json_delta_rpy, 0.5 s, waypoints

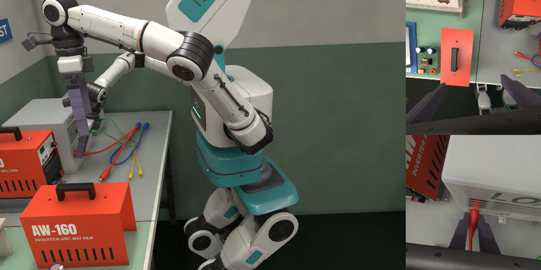R 567 -199 857, 37 -9 -93, -23 -97 1, 20. L 478 175 1146, 0 0 -100, 0 -100 0, 128. Base. Camera 373 995 1484, -21 -86 -46, -97 25 -4

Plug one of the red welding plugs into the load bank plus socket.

{"right": {"position": {"x": -1.4, "y": 0.4, "z": 1.5}, "rotation": {"roll": 0.1, "pitch": 0.4, "yaw": 0.1}, "grip": 0.28}}
